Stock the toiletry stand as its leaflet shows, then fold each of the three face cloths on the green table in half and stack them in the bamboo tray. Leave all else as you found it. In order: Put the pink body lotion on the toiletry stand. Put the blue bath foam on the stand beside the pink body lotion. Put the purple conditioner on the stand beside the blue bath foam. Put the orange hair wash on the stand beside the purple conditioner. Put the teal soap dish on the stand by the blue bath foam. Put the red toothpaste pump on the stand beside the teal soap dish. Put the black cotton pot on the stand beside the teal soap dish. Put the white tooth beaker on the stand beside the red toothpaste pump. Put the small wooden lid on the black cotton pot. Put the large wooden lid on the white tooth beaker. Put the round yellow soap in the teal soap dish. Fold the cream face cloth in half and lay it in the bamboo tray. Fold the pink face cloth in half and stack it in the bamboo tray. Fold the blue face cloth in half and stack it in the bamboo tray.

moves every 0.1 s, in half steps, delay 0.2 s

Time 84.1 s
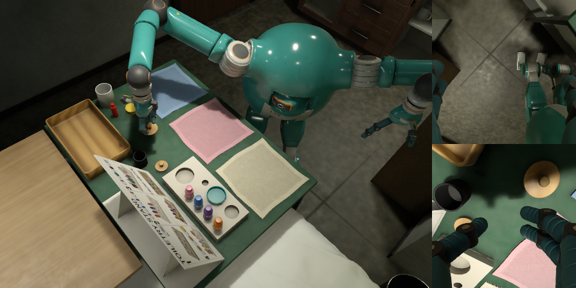C554 R446736437500600500520500598036t500473645i512526647m488526646e455670512 L653711412500600500401500512126t500575645i512426647m488426647e716671448

R429500557500532500500e515494531
R429500557500532500500e514494527
R429500557500534500500e511496522
R429500557502534502500e510496516
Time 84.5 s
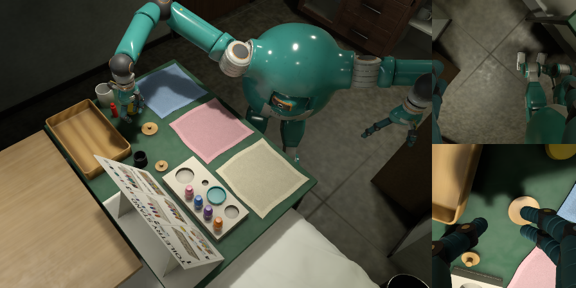C554 R431736449501600499543500590036t500473645i512526647m488526646e459669519 L653710412500600500401500512126t500575645i512426647m488426647e716671448

R429500557500532502500e507500513
R429502557500532500500e504502507
R434510554500530500500e500502502
R445524545500524502500e498504498
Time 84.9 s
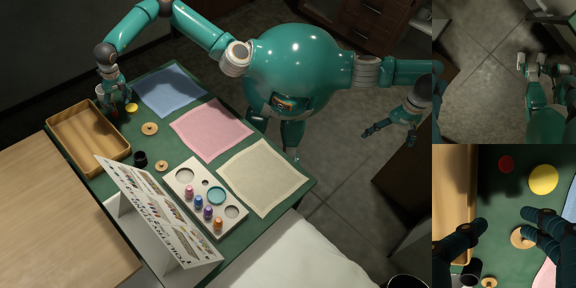C554 R415736462501600499564500577036t500473645i512526647m488526646e460669522 L653711412500600500401500512126t500575645i512426647m488426647e716671448

R467542526500514502500e493508495
R488554509500506502500e492510494
R496554501
R500544500
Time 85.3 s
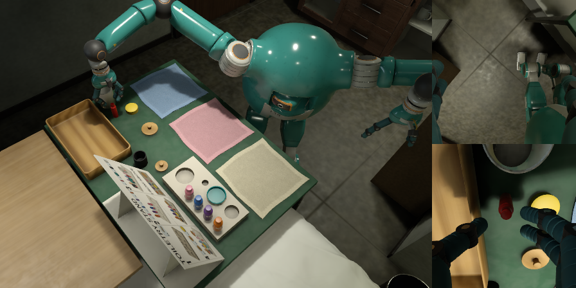C554 R407744468500600500573500569036t500473645i512526647m488526646e459671521 L653711412500600500401500512126t500575645i512426647m488426647e716671448

R500530500500500500500
R500520500
R500510500
R502504500
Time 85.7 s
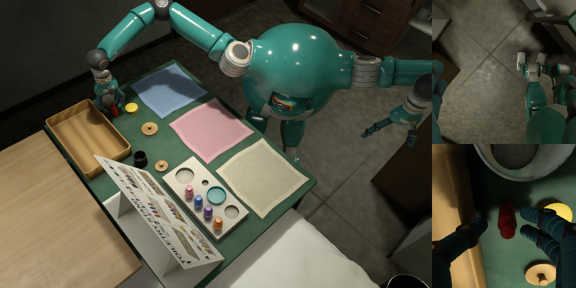C554 R407752468500600500573500568036t500473645i512526647m488526646e458671519 L653710412500600500401500512126t500575645i512426647m488426647e716671448

hold
hold
Rt500504500i500495500m500496500
Rt500505500i500494500m500495500
Ri500494500
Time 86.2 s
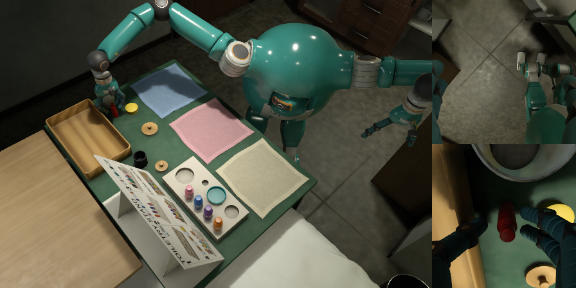C554 R408752468500600500573500569035t500473645i512525647m488526646e458671520 L653711412500600500401500512126t500575645i512426647m488426647e716671448

Rt500505500i500494499m500495500
Rt500505500i500494499m500495500
Ri500494500
Rt500505500m500495500
